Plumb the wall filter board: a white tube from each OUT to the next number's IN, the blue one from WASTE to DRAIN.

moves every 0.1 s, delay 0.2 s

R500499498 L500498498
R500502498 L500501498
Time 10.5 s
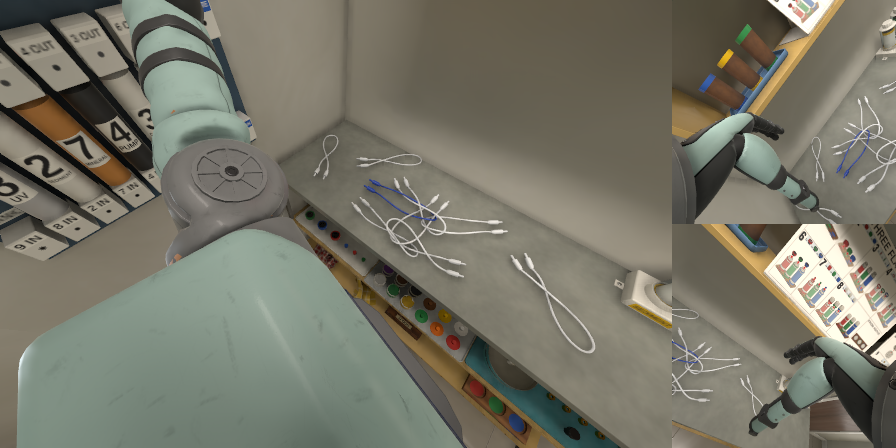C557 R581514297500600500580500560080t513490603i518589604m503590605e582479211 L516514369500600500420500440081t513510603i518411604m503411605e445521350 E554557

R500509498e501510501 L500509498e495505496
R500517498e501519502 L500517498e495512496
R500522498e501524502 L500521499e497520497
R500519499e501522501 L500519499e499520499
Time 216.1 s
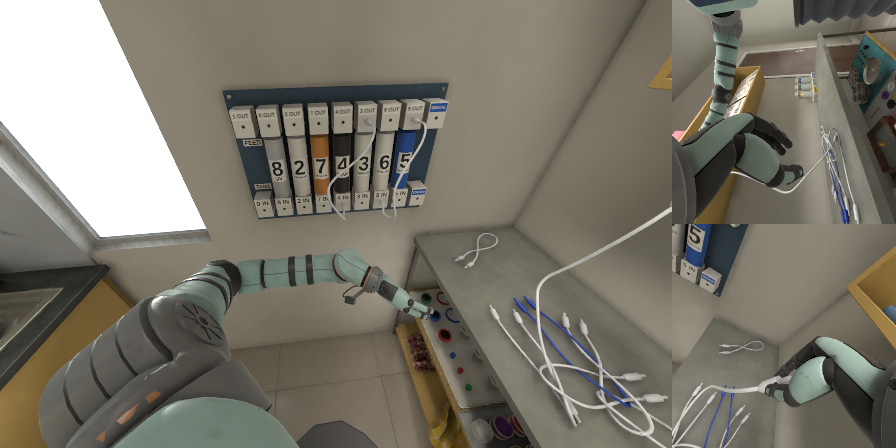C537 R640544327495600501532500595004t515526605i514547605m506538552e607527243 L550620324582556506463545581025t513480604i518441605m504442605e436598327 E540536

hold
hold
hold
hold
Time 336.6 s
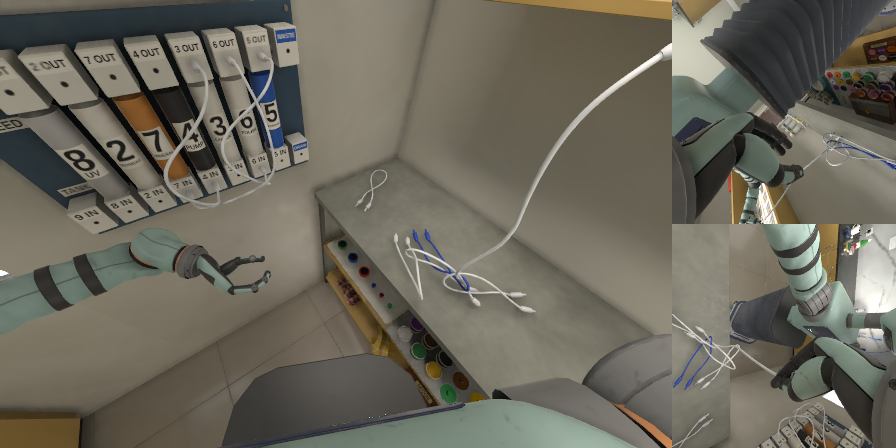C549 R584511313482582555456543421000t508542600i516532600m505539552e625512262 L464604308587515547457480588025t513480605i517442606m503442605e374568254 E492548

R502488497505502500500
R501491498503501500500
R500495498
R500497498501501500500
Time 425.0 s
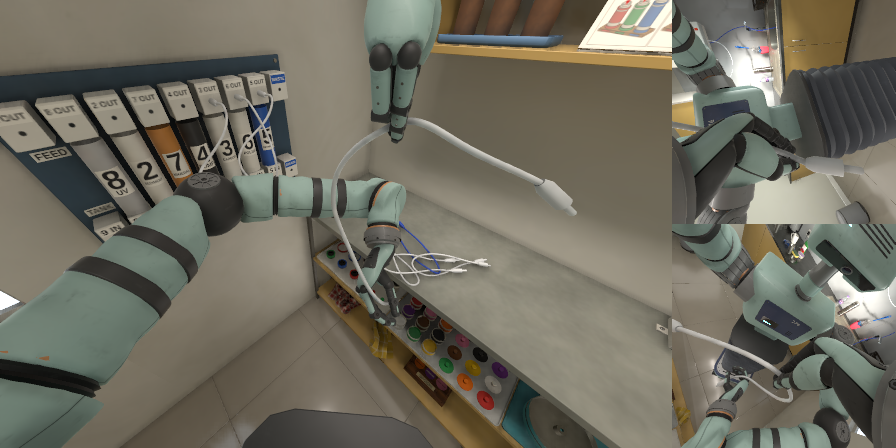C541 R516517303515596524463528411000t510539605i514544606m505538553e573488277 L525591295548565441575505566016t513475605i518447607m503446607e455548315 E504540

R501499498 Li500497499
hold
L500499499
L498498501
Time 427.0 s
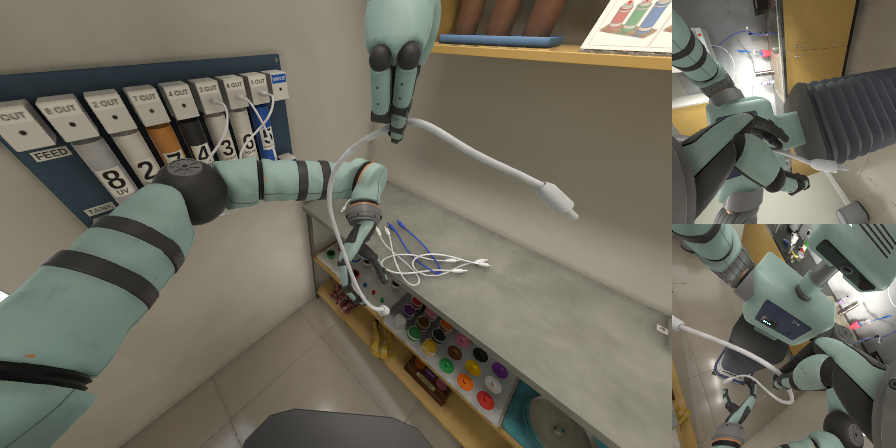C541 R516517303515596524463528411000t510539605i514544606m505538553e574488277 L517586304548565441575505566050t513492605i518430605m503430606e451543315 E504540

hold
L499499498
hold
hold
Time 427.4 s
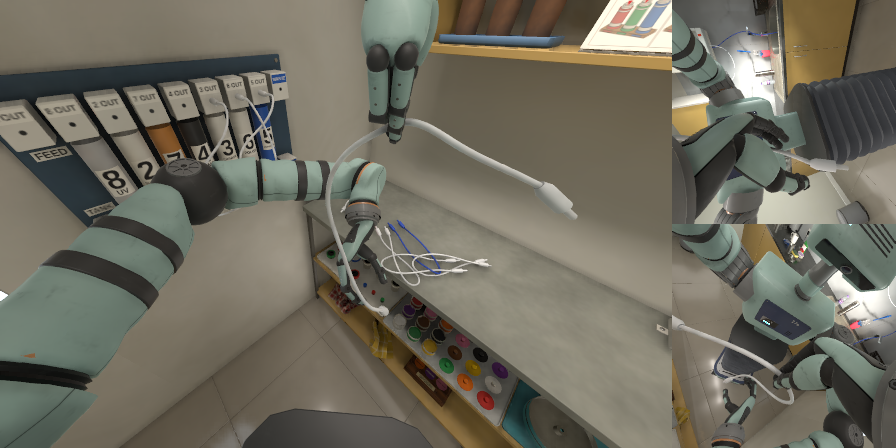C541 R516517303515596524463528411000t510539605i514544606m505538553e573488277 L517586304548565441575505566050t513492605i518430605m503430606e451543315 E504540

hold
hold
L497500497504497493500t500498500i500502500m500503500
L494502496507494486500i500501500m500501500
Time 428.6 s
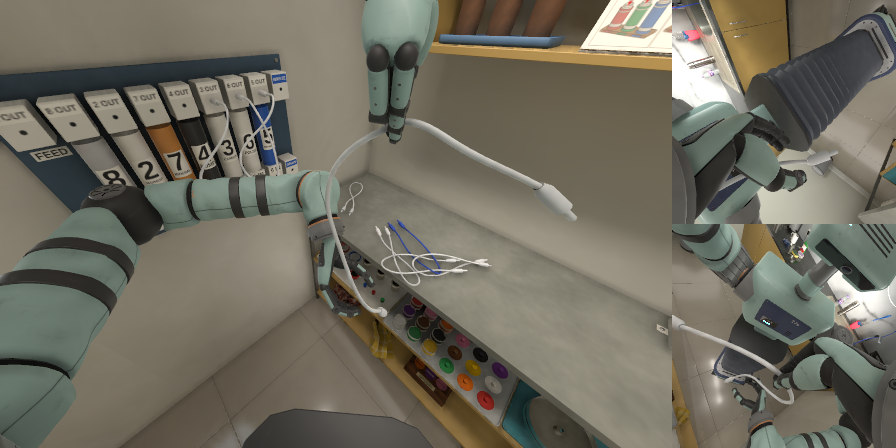C541 R516517303515596524463528411000t510539605i514544606m505538553e573488277 L513589302582546465554460574040t513487604i518435605m503434605e424552312 E504540

L510505495t500496500i500504500m500505500
R501499499 L510504495500500499500t500496500i500503500
L507502496
L503500497t500497500i500503500m500502500
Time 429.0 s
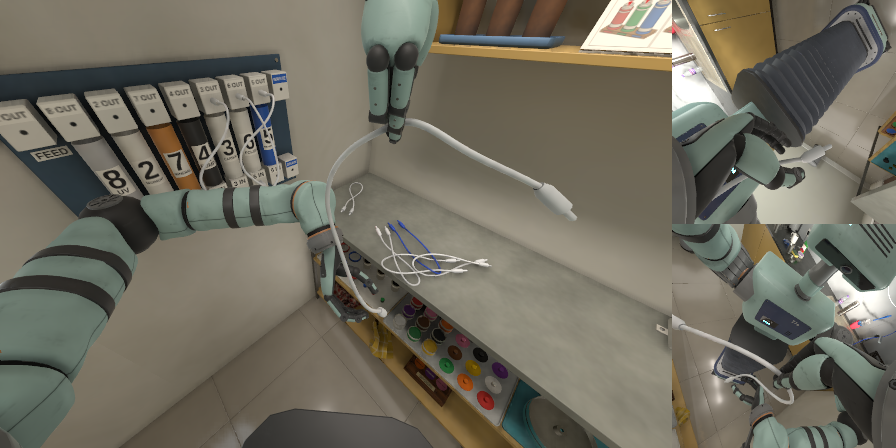C541 R516517303515596524463528411000t510539605i514544606m505538553e574488277 L516591301586541469549454574030t513482604i518440605m503440605e421556311 E504540

L501499498t499500500i500501500m500501500
L501499499t500497500i500502500m500502500
Lt500499500i500499500m500499500
Lm500499500
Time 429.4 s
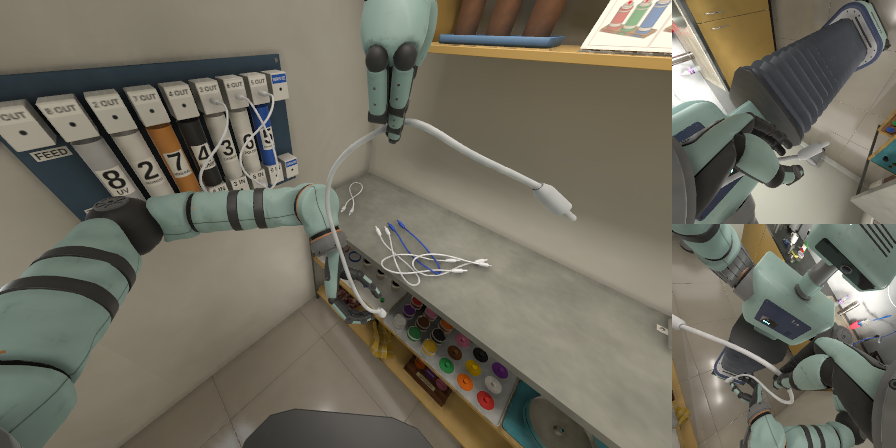C541 R516517303515596524463528411000t510539605i514544606m505538553e573488277 L517591300586541469549453574025t513480604i518443605m503442605e422557312 E504540

Lt500501500i500499500m500499500
hold
L500499498
L502501496500500501500
L504503494
L506503494500500501500
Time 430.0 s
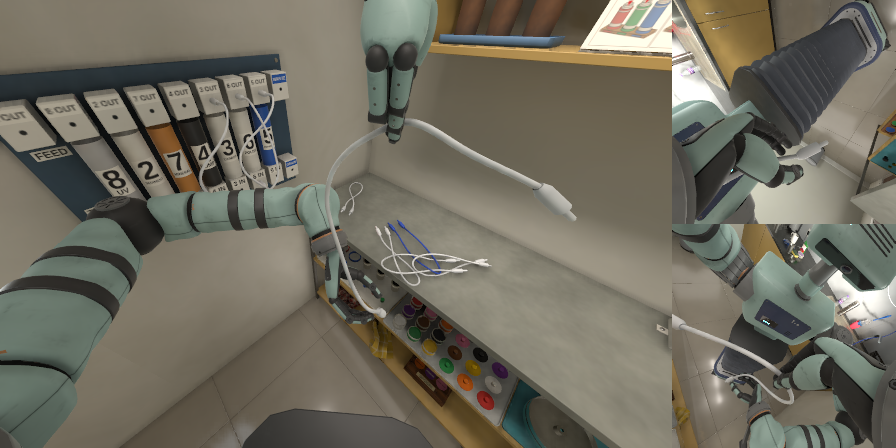C541 R516517303515596524463528411000t510539605i514544606m505538553e573488277 L517592300586541469549453574025t513480604i518442605m503442605e422557312 E504540

L507503495
L505501496
L502500498
hold
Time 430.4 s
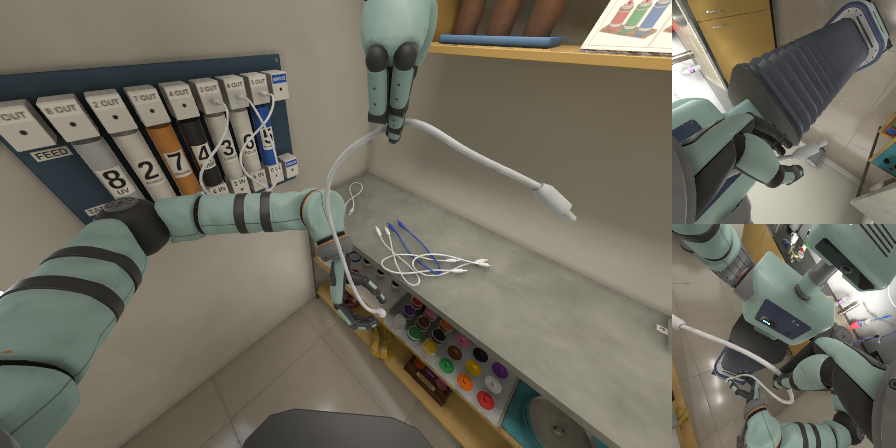C541 R516517303515596524463528411000t510539605i514544606m505538553e573488277 L520593298585542469550454574025t513480604i518442605m503442605e425558312 E504540

Lt500498500i500502500m500503500
Lt500496500i500504500m500505500
Lt500496500i500504500m500505500
Lt500496500i500504500m500505500
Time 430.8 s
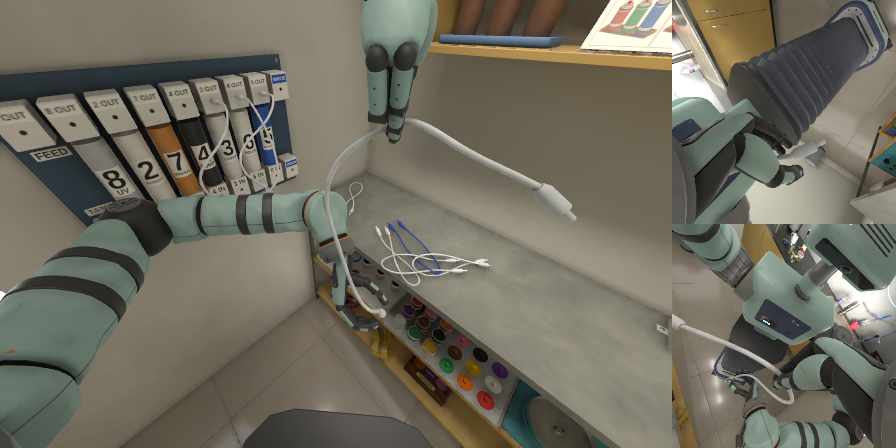C541 R516517303515596524463528411000t510539605i514544606m505538553e573488277 L520594298585542469550454574024t513479604i518442605m503442605e425558312 E504540

Lt500496500i500505500m500505500
Lm500505500
Lt500496500i500505500m500505500
Lt500496500i500505500m500506500
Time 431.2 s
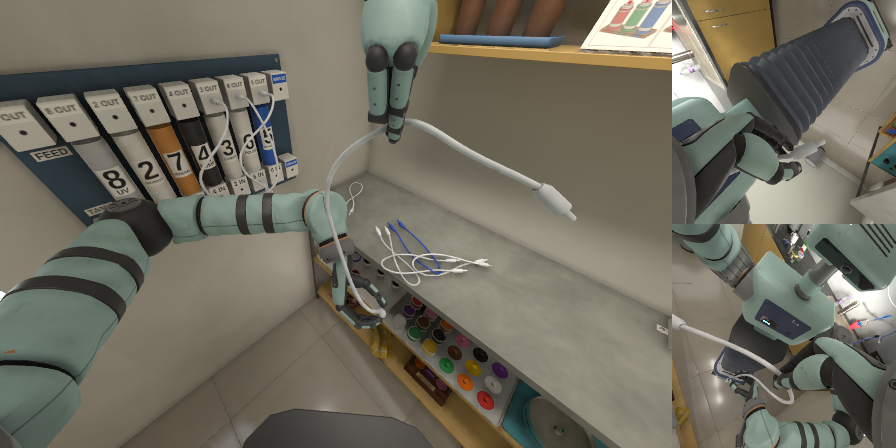C541 R516517303515596524463528411000t510539605i514544606m505538553e573488277 L520594298585542469550454574014t513475604i518447605m503449605e425558312 E504540

Lt500496500i500505500m500506500
Lt500499500i500501500m500501500
Lt500494498i499504498m500500499
Lt501488496i499508497m500501498
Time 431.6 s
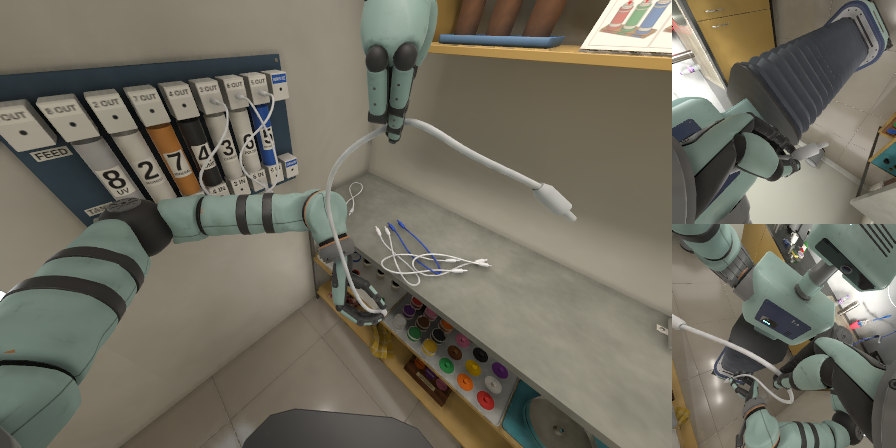C541 R516517303515596524463528411000t510539605i514544606m505538553e573488277 L520594298585542469550454574005t513472605i518452606m503455606e425558312 E504540

Lt502485494i499510495m501503497
Lt502485494i499511495m501505498
hold
Lt502486495i500512496
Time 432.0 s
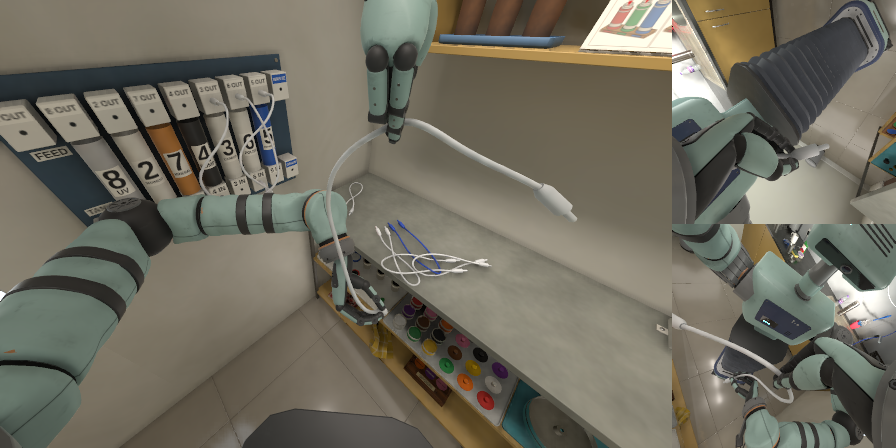C541 R516517303515596524463528411000t510539605i514544606m505538553e573488277 L520594298585542469550454574002t512469604i518452605m503456604e425558312 E504540

Li500512496
R499499498501500501500 L497498500t502485494
R494499495502501505500 L482497506497498498500i498512495
R488499491502502509500 L466495512494497496500
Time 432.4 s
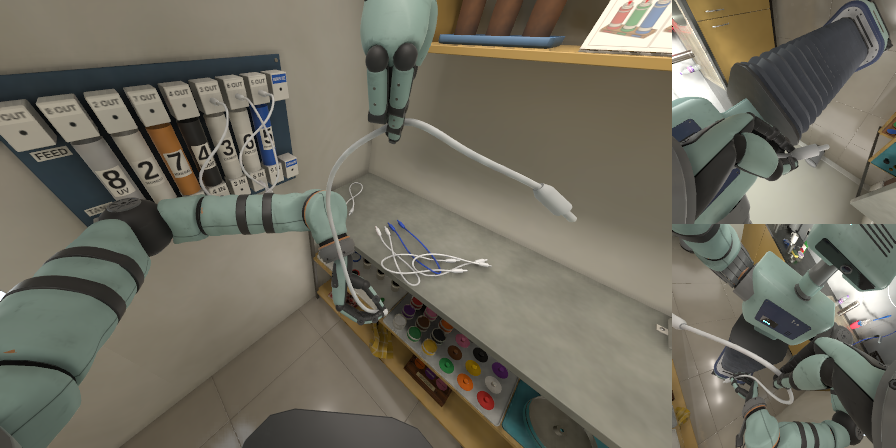C541 R516517303515596524463528411000t510539605i514544606m505538553e573488277 L520594298585542469550454574001t512468604i518452605m504458604e425558312 E504540

R484499490503502510500 L459495514493497495500
R483499490503502510500 L460494514493496496500
R484499490503503510500 L465493513495496497500
R486500491502502510500 L470492511497496499500
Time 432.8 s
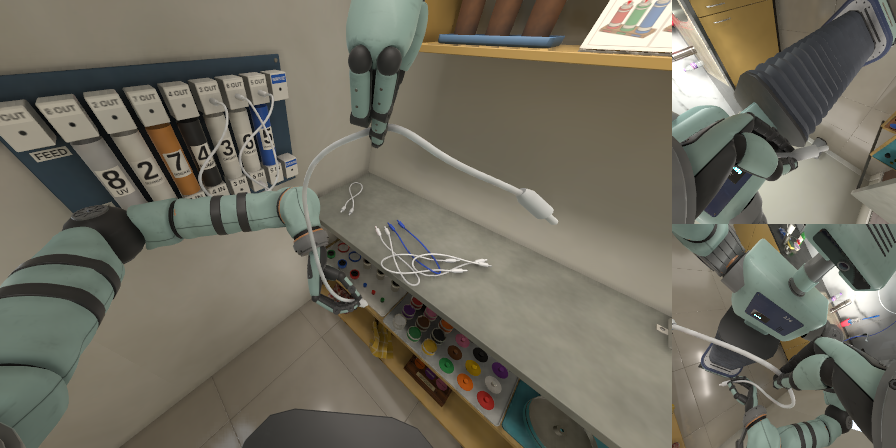C541 R511517301505596527458527413000t510539605i514544606m505538553e576489278 L508592303588536470544458579001t512468604i516452605m504458604e413559308 E504540

R488500492502502510500 L471489511499495501500
R489500492503502510500 L470486511501495503500
R488502493502501509500 L469482511503494505500
R487505495502501508500 L468479512505492506500
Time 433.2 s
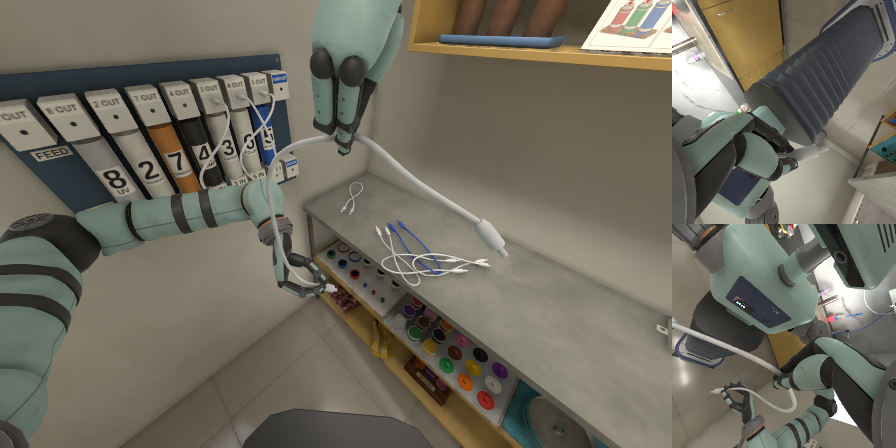C541 R504518297492595531451524416000t510539605i514544606m505538553e580490278 L493589309591532475537461584000t511468603i516452605m504458604e401557301 E504540

R486505497502502508500 L466476513507491508500
R486505497502502509500 L464472513509490511500e481468479
R485507498503501509500 L464469512511489513500e483466477
R485509499503501508500 L464466513513488514500
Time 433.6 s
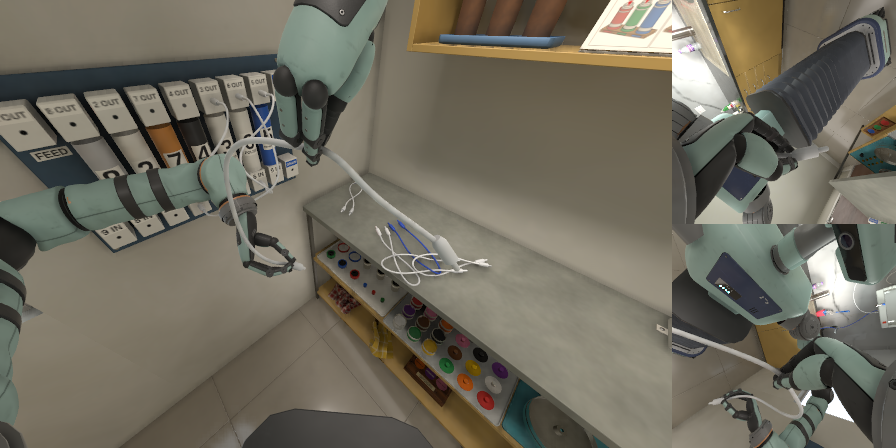C541 R497520296481592535446520418000t510539605i514544606m505538553e582492279 L478580315590542488531458585000t511468603i516452605m504458604e391547293 E504540

R486511500502502508500 L465465513514488515500
R485511500502502509500 L467465512514488516500
R484512502502502509500 L470467512513489516500
R484513503502501508500 L472469512513489515500
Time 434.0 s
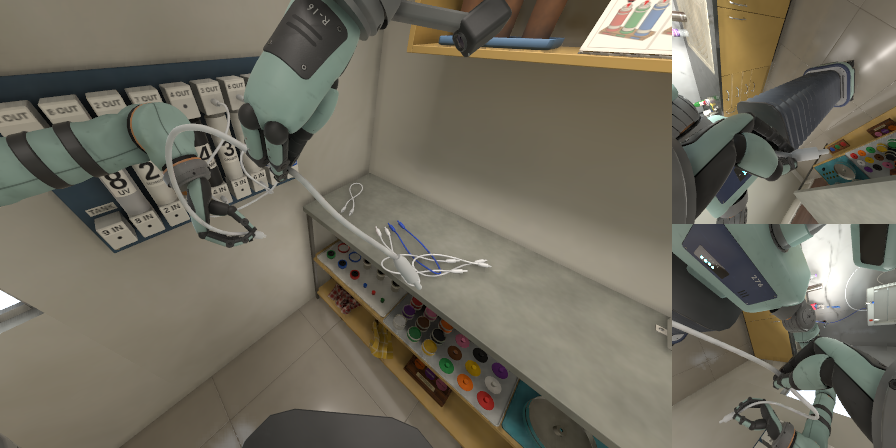C541 R489524296470587539442516420000t510539605i514545606m505538553e583495282 L461567323579560514525447581000t511468603i516452605m504458604e384533282 E504540

R483514504503501508500 L472469511513489514500
R483515504503502508500e495506506 L472469510512489514500
R484515503502502508500 L472470511513489515500
R485514504502501507500 L473470511513489515500
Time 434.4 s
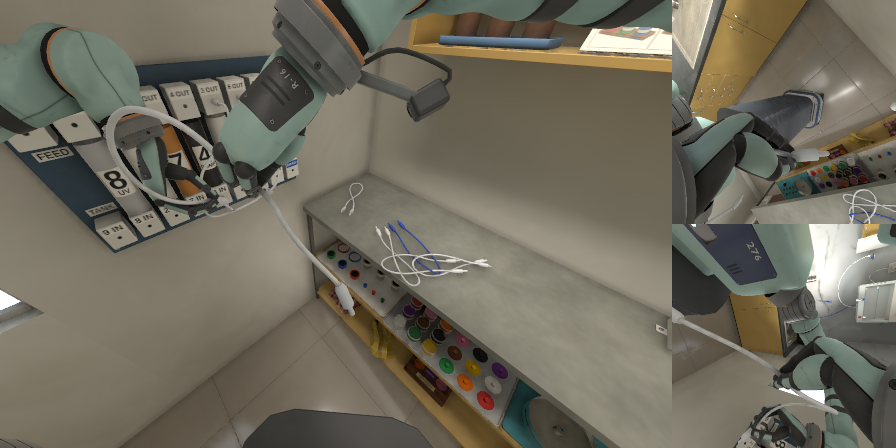C541 R481530298460581542439511422000t510539604i514545606m505538553e581498286 L446554329559570539525437574000t511468603i516452605m504458604e382525275 E504540

R486513504502501507500 L473470511513489515500
R486513504502501507500 L473470512513489515500
R485513504502502507500 L473471512513489515500
R485514503502502507500 L473471512512489515500
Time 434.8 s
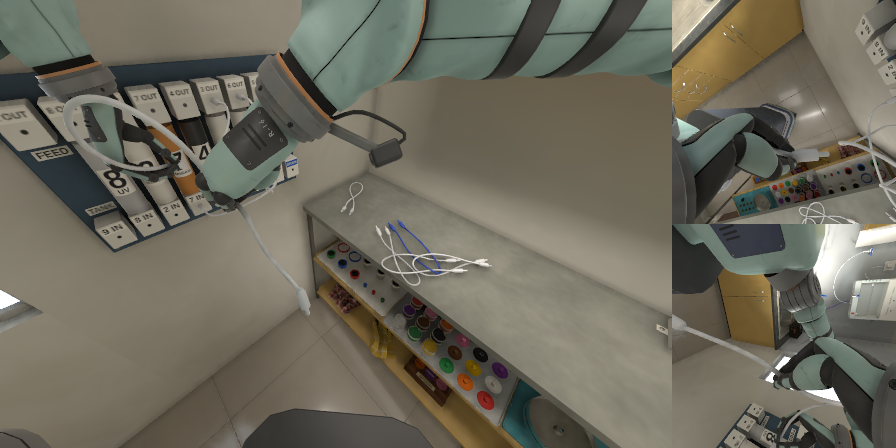C541 R473537301453575546436506424000t510539604i514545606m505539553e579501289 L432541335535571561527429565000t511468603i516452605m504458604e383519271 E504540

R487512503502501506500 L476474510511490513500
R489510503502501505500 L480477508510492512500
R493506502 L487484506508494509500
R497503500500500502500 L494490504505496505500
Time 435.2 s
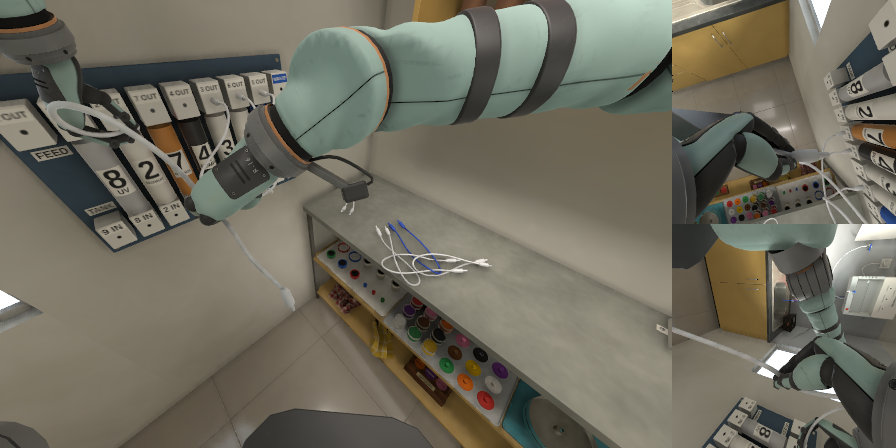C541 R466543303446569549434502425000t510539604i514545606m505539553e575504292 L419529340510563577532425557000t510468603i516452605m504458604e384515269 E504540

L498494501
R501499499
L501498499500500501500
hold
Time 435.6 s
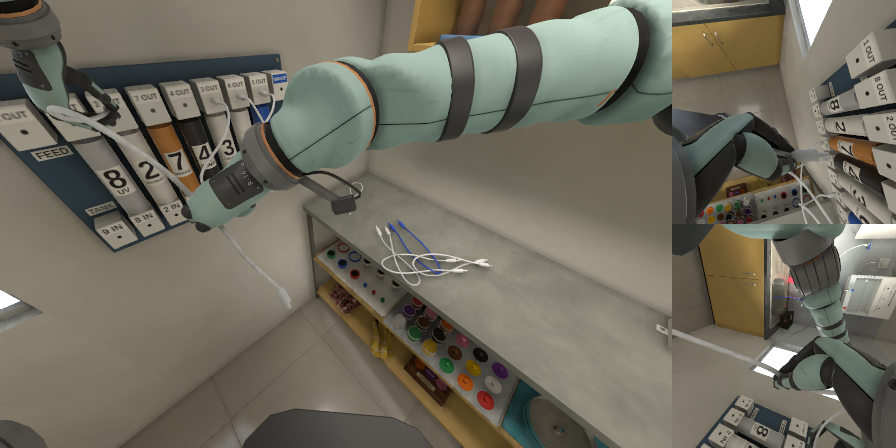C541 R463545304444567550433500425000t510539604i514545606m505539553e574505293 L414524343500557582535423553000t510468603i516452605m504458604e385513269 E504540

hold
hold
hold
L503498499
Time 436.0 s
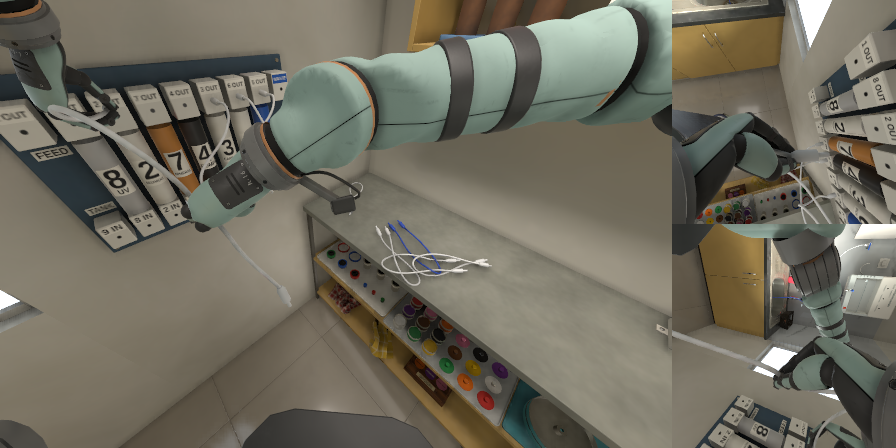C541 R463545304444566550433500425000t510539604i514545606m505539553e574505293 L413524343500557582536423553000t510468603i516452605m504458604e385513269 E504540

R503498499 L504498499
hold
hold
R501499498 L501498498
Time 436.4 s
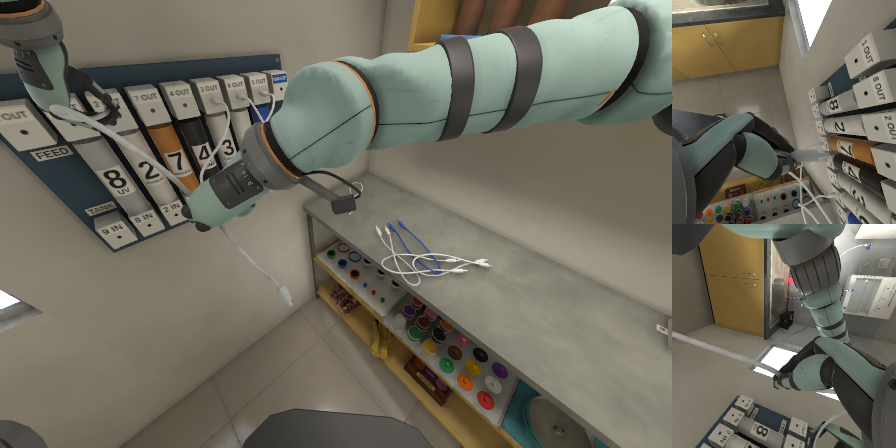C541 R464545304444566550433500425000t510539604i514545606m505539553e574505293 L414524343500557582536423553000t510468603i516452605m504459604e385513269 E504540

hold
hold
R493505507 L490507511500496500500
R486512517 L479516523500492500500
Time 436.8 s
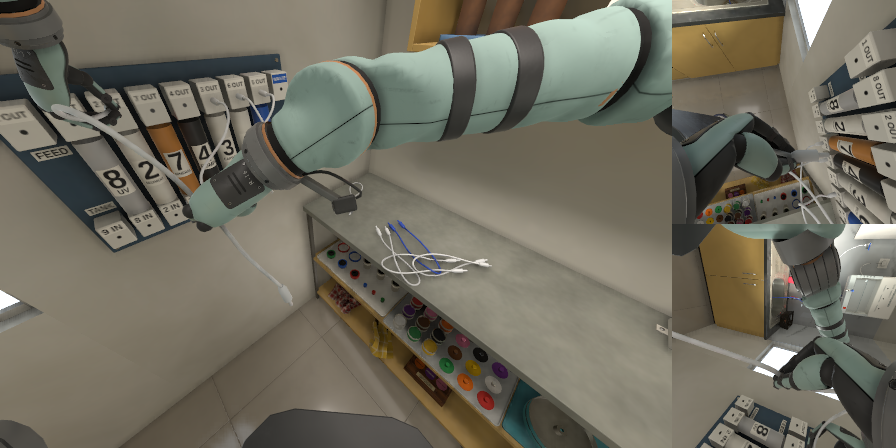C541 R464545304444566550433500425000t510539604i514545606m505539553e574505293 L414524343500557582536423553000t510468603i516452605m504459604e385513269 E504540

R483515521 L475519529501491500500
R482515521 L475518529501491500500
R483515520 L479514524501492500500
R484514518 L483508518501494501500
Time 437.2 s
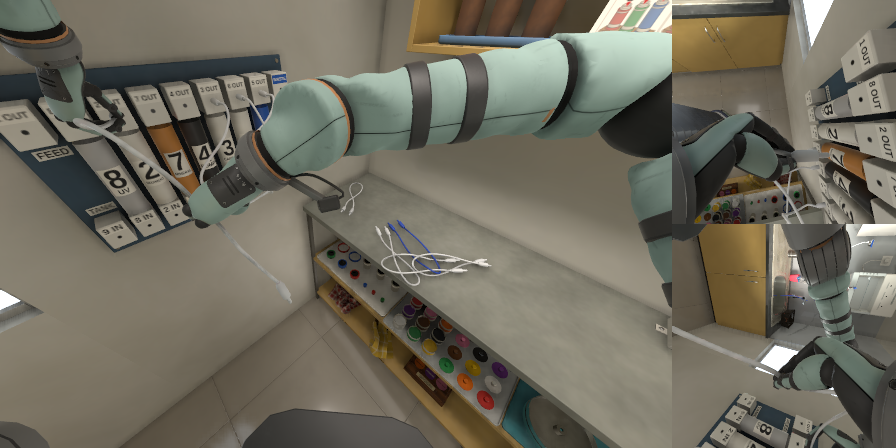C541 R458550310444567549434500425000t510539604i514545606m505539553e568510298 L406530352492557582531423556000t510468603i516452605m504459604e385516273 E504540

R487511515 L487502513
R489509513 L490499510
R492506509 L494498506
R496503505501501500500 L497498503500500500500
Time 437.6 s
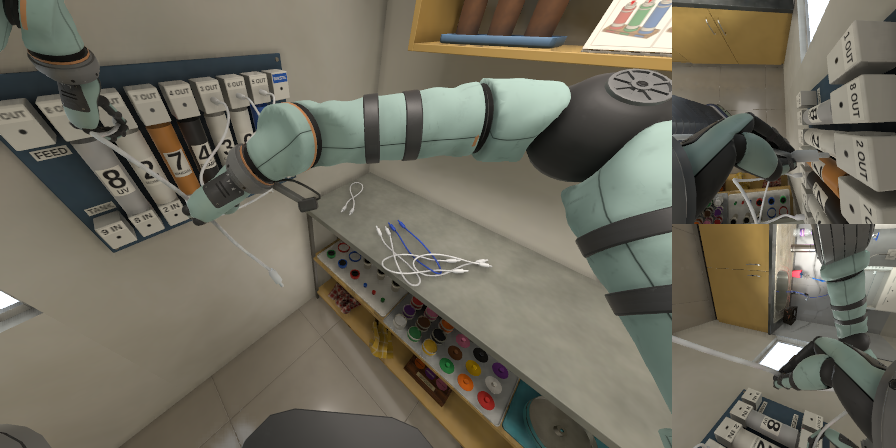C542 R451557319444567549434500425000t510539604i514545606m505539553e560518301 L397535361485557581526423559000t510468603i516452605m504459604e387518277 E504540

R499501501
R500499500 L501498499
R501498499 L501498499
hold
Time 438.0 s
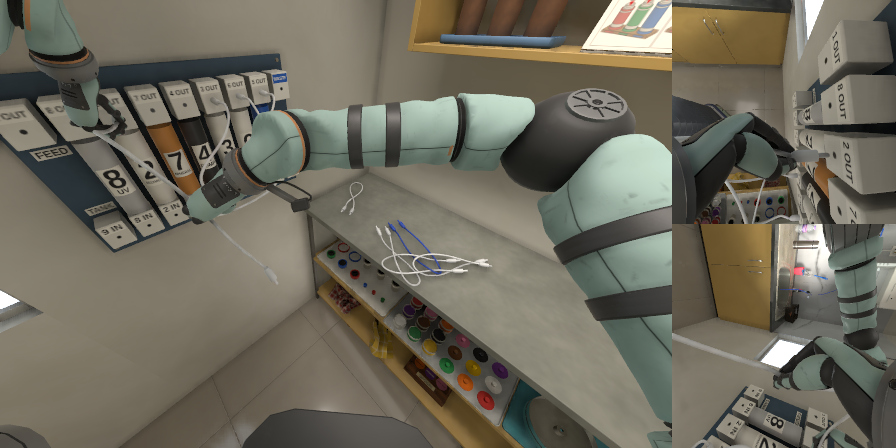C542 R448560322445567550433500426000t510539604i514545606m505539553e557521302 L395535363485557581526423559000t510468603i516452605m504459604e388518278 E504540

hold
hold
hold
hold
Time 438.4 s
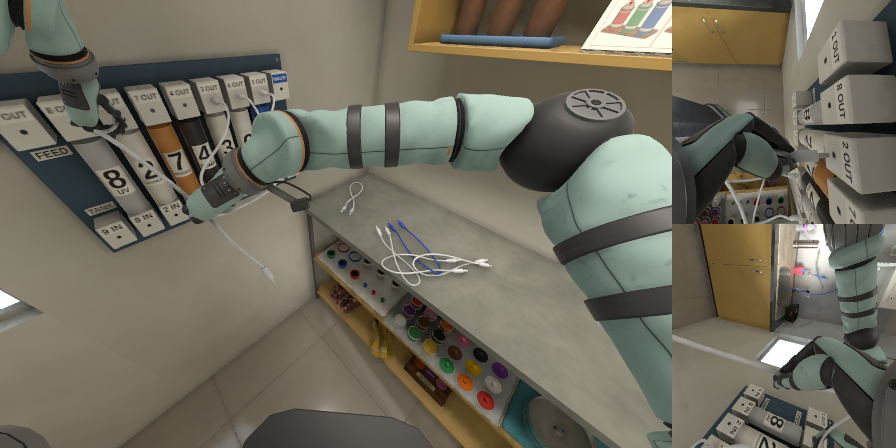C541 R448559323445566550433500426000t510539604i514545606m505539553e557521303 L395535364485557581526423559000t510468603i516452605m504459604e388518279 E504540

hold
L501498499
L500499501
L499499502
L499499502
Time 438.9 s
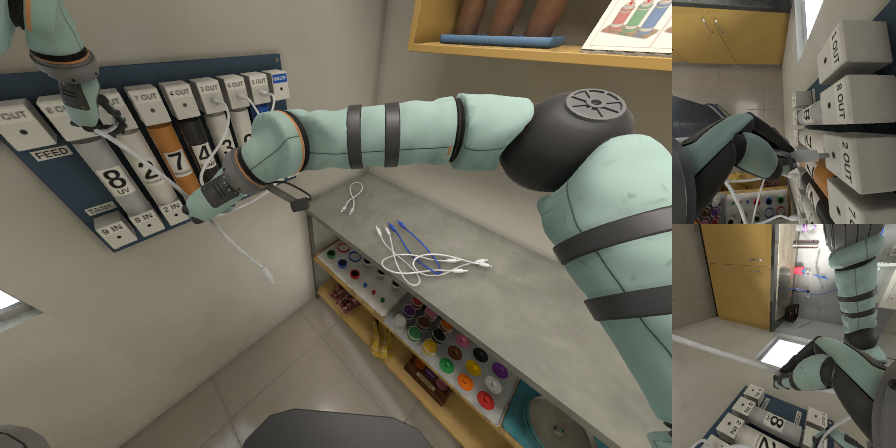C541 R448559322445566550433500426000t510539604i514545606m505539553e557521302 L395535364485557581526423559000t510468603i516452605m504459603e388518279 E504540

L499498502500499500500
L499498502501498500500
L500498502501497501500
L500498502
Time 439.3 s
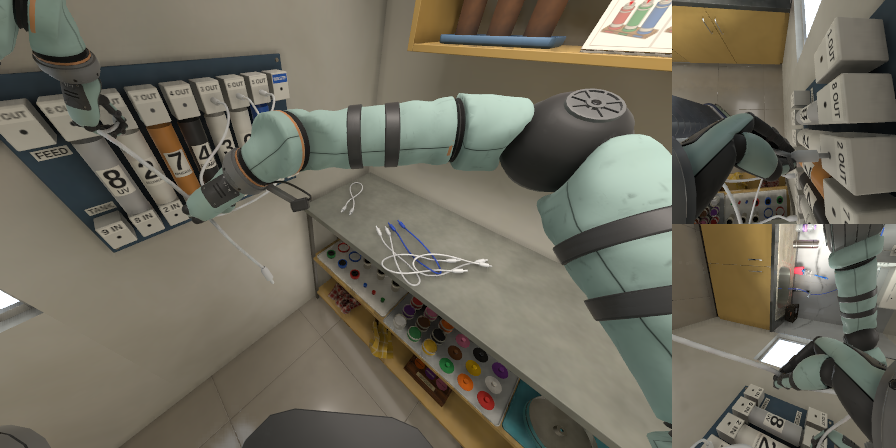C542 R448559323445566550433500426000t510539604i514545606m505539553e557521302 L393536365485557581525423559000t510468603i516452605m504459603e389518280 E504540

L501498501500498500500
hold
hold
hold
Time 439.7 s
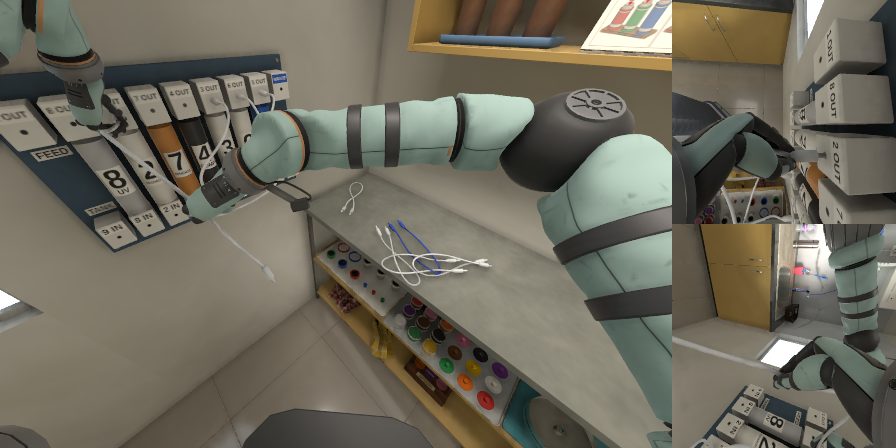C541 R447559323445566550433500426000t510539604i514545606m505539553e556521303 L393535367482556580524423559000t510468603i516452605m504459603e390518281 E504540

hold
L497499502t505481492i500516493m500504498
L494500506t508467480i500526486m500509495
L492500508t511458468i500533478m500513492
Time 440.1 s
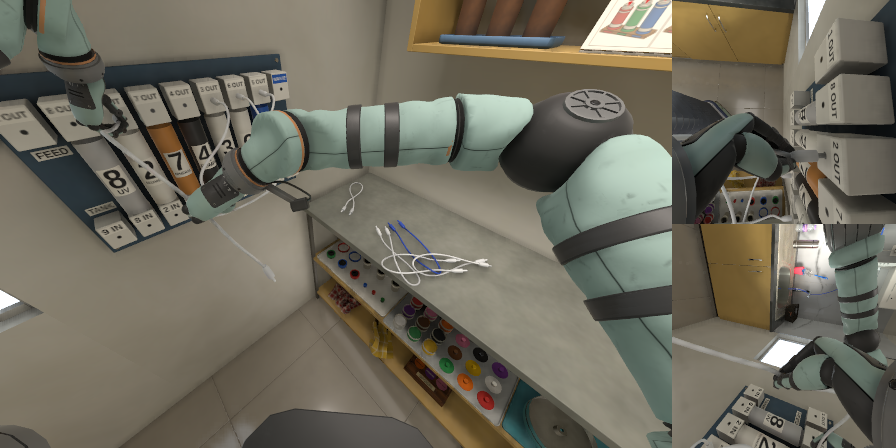C541 R447559323445566550433500426000t510539604i514545606m505539553e556521303 L393536367481556580524423559000t510468603i516452605m504459603e390518281 E504540

L493501508t512458467
L492501509i499534477m501513491
L490501511
L489502511t511463470m501515491
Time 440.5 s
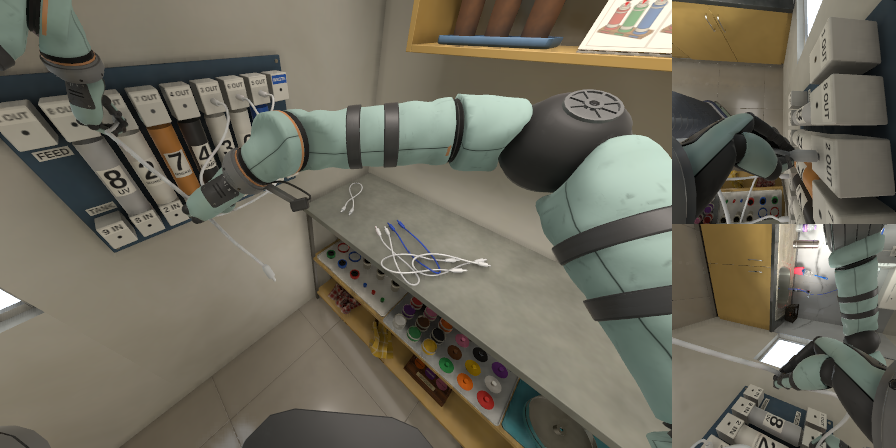C541 R447559323444566550433500426000t510539604i514545606m505539553e556521304 L390536370482557580523423560000t509464602i517452605m504460603e390519284 E504540

L489502511
hold
L489501511t511464471i497535477m502516490
L490501511
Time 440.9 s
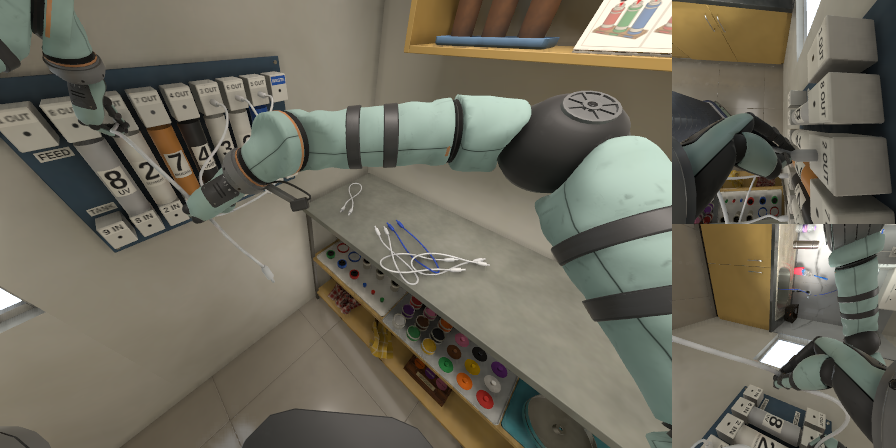C541 R447559323444566551433500426000t510539604i514545606m505539553e554522305 L389536371482557580523423560000t509460600i517453605m503458604e390519286 E504540

L490501512
hold
hold
hold
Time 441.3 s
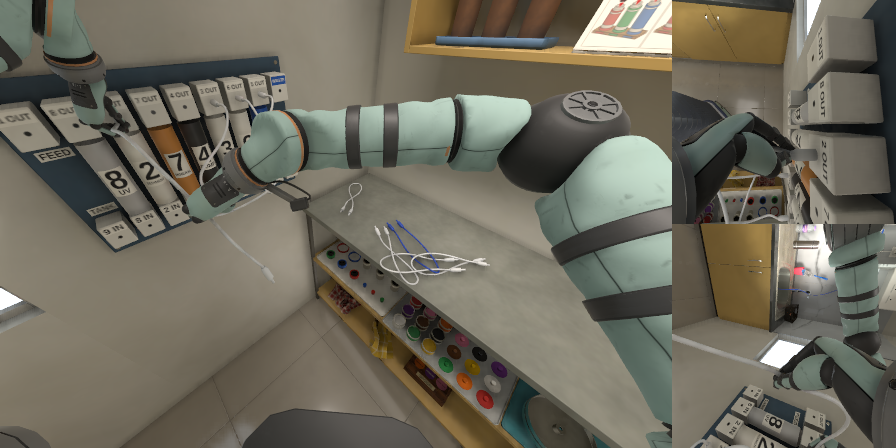C541 R447559323444566551433500426000t510539604i514545606m505539553e554522305 L389536372482557580523423560000t509459600i518452606m503458604e390519287 E504540

R489510507 L495500506
R483519509 L499499501
R481522509 L501498499
R483520505 L502497498t510465471i497534477
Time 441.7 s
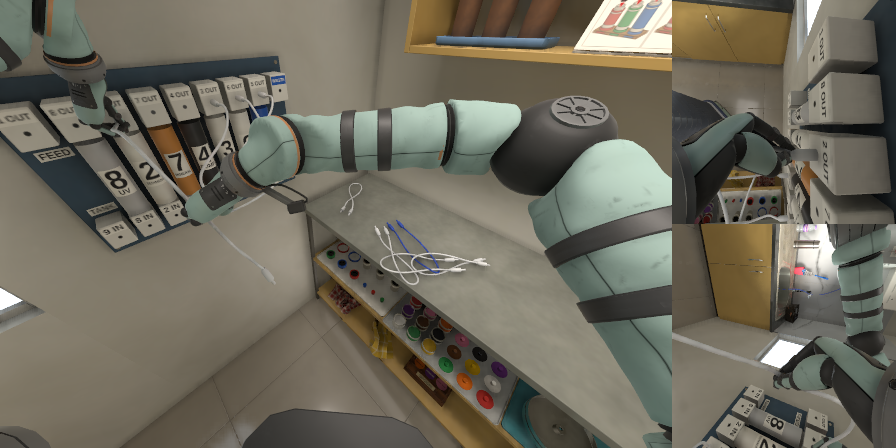C541 R445562324444566550433500426000t510539604i514545606m505539553e554523305 L390536371481557580523423560000t510459601i518453606m503458604e391519286 E504540

R486519502 Lt508473482i497526485m501509494
R488519502 Lt504498499i499506496m500495500
R487519503 Lt502518504i500491500m500486501
R486518503 Lt502521504i500489500m499484501
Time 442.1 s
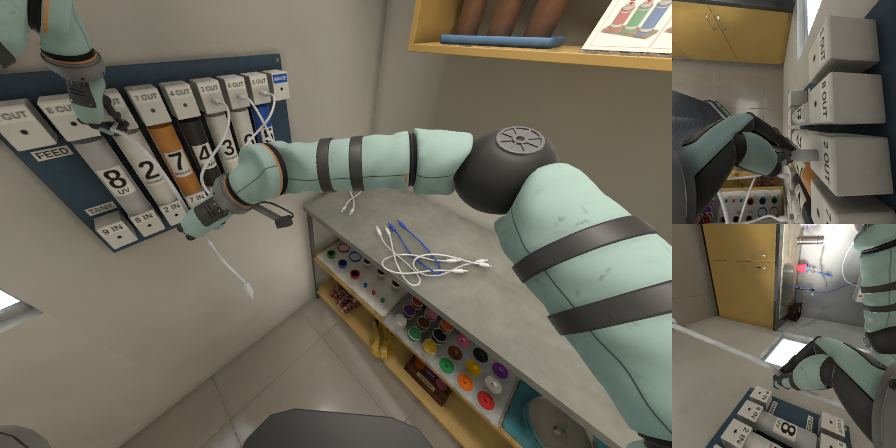C541 R438572325445567550433500426000t510539604i514545606m505539553e548529304 L391536369481557580523423560000t511460601i518453606m504458604e391518283 E504540

R487516502 Lt503524504i499489500
R489514501 Lt502513501i499494500
R493509500 Lt501503500i500499500m500499500
R498504500 Lt500498500i500501500
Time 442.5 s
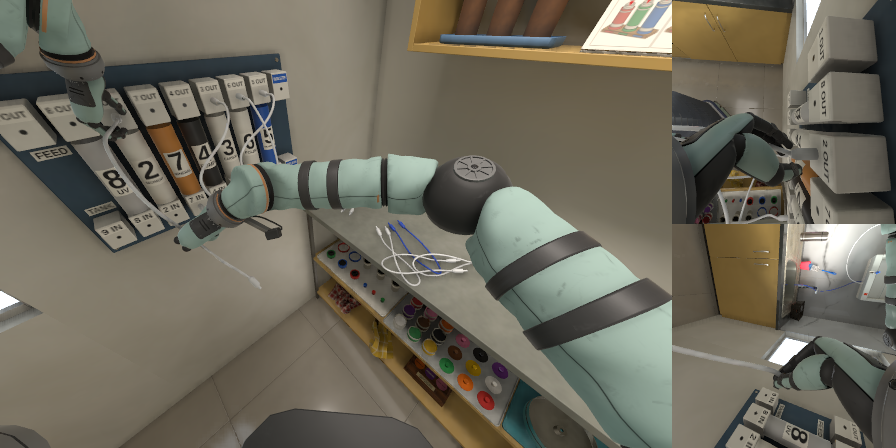C542 R432580327445567550433500426000t510539604i514545606m505539553e541537304 L391535369481557580524423560026t513480605i518442605m503441605e391518282 E504540

R501500500 Lm500501500
R501499499 L503497496
L504491488499503503500
L505484478499506505500
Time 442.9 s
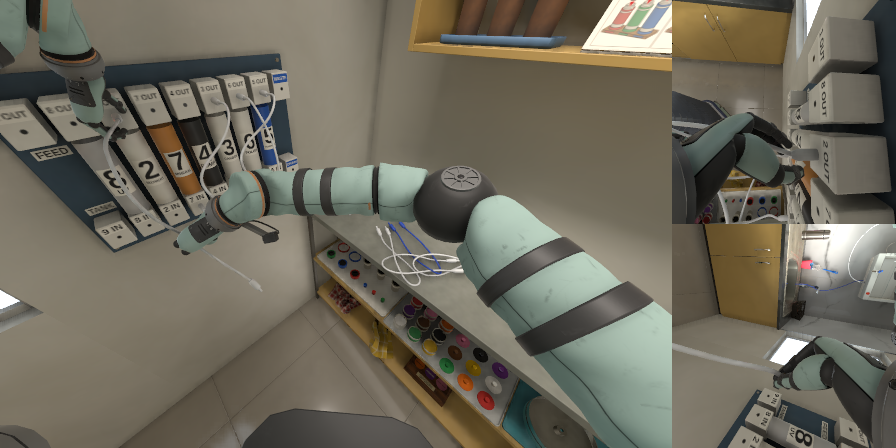C542 R431582328445566550433500426000t510539604i514545606m505539553e538540303 L392535369481556580524423559026t513480605i518442605m503441605e391518282 E504540

L510483472499506505500
L516486468499505505500
L523491465499504504500m500502499
L530496463499503503500
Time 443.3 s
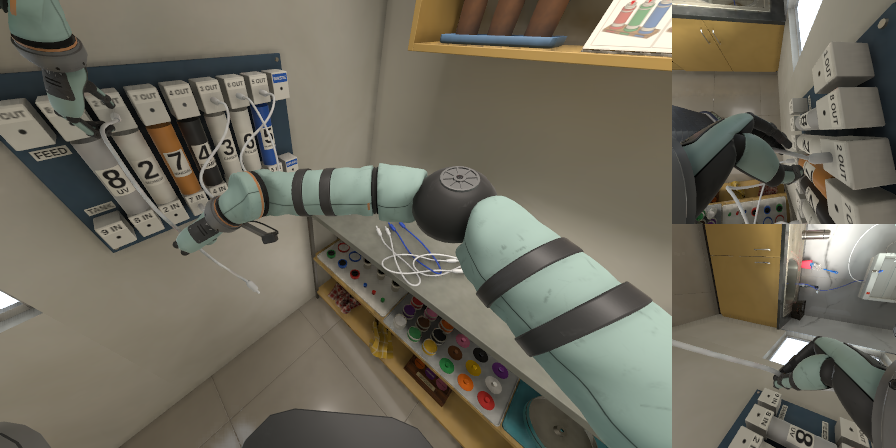C542 R430583328445566550433500426000t510539604i514545606m505539553e538540303 L395530359484556581533426558026t513480605i518442605m503440606e389516276 E504540

L535501464499503502500m500502499
L536505467499503502500
L532506472498502502500
L527505476498502501500
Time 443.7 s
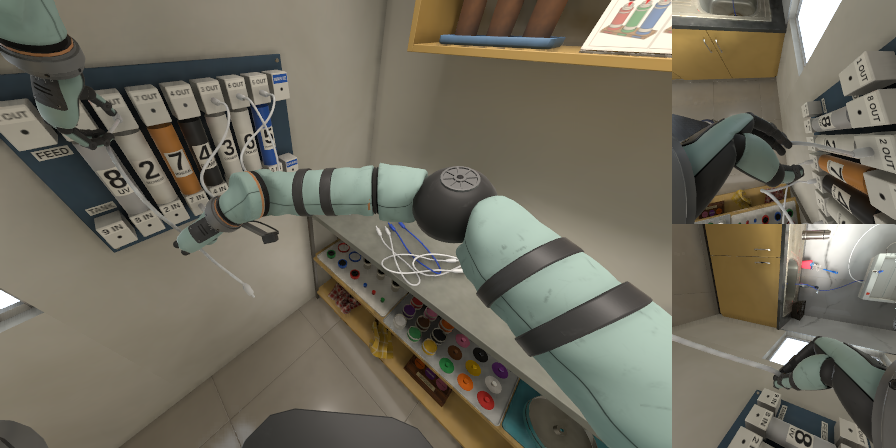C541 R430583328445566550433500426000t510539604i514545606m505539553e538540304 L408530345485556582540428556025t513480605i518442605m503442605e385514270 E504540

L520503483
L512501489499501500500
L506499494
L504499497
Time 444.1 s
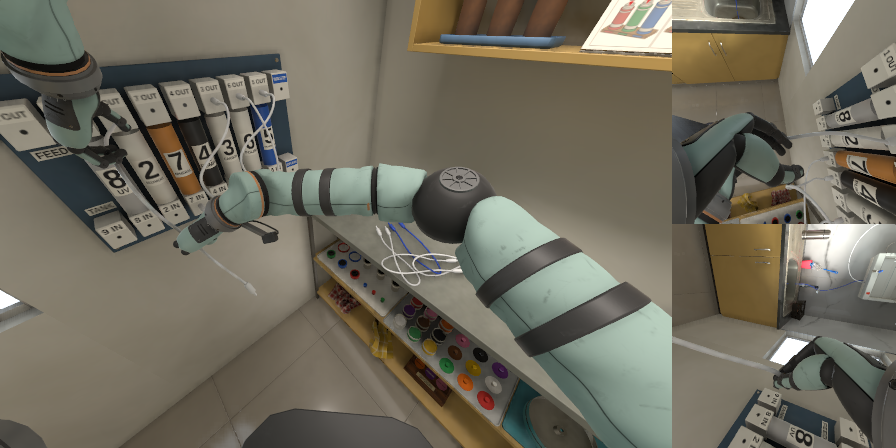C541 R430583328445566550433500426000t510539604i514545606m505539553e538540303 L418533335486557581543430557025t513480605i518442605m503442605e385513269 E504540

L502499498500500500500
hold
hold
Rt507528486i506472485 L502498499
Rt505517492i503481491m500499502
